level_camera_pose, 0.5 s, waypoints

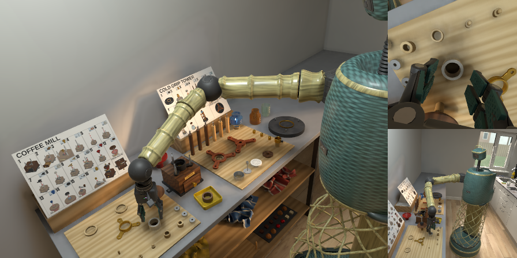R -270 882 812, -1 100 1, -99 0 -10, 60. Base. Camera 968, -6 52 85, 99 11 0
R433720453499600501401500490060 B500500500

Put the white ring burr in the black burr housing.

R432732453
